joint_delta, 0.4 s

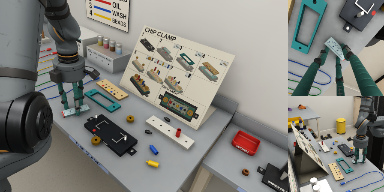R joints 69 -48 30 115 -11 41 -131, 427 -270 17, -1 0 -100, -99 -16 1, 49. Torso joints 695. Base. Camera -195 -233 502, 72 -39 -57, -40 -91 10

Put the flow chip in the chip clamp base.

R514472322643410429831494
